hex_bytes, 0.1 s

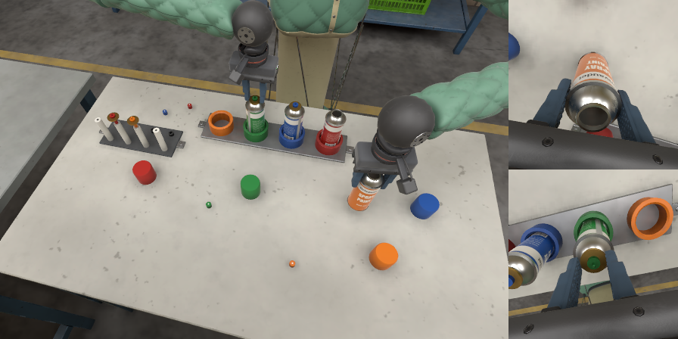R -14 602 604, 0 100 0, -97 0 24, 30. L 245 622 349, 0 100 0, -100 0 9, 53. Base. Camera 764, -2 85 53, 100 3 0

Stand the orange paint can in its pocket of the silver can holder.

7F67FB7ED800800800B9476C8DA75F800800800A23800800800
